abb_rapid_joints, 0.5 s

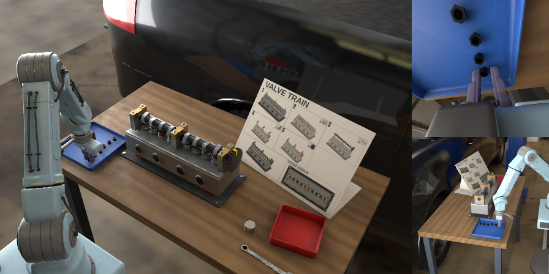R joints -42 42 -3 110 -5 32 30, 431 313 20, 1 0 -100, 0 -100 0, 17. Torso joints 492. Base. Camera -224 -666 1030, 63 44 -64, 57 -82 0
MoveAbsJ [-42.2,41.8,-2.5,110.3,-5.3,32.0,29.7], vmax, fine, tool0;
g_MoveTo 17.5;
Set_torso [492.3];
Set_base [0.0,0.0,0.0];

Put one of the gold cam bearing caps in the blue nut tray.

MoveAbsJ [-42.3,40.0,-2.7,110.0,-6.0,34.5,29.0], vmax, fine, tool0;
g_MoveTo 25.1;
Set_base [0.0,-0.1,0.0];
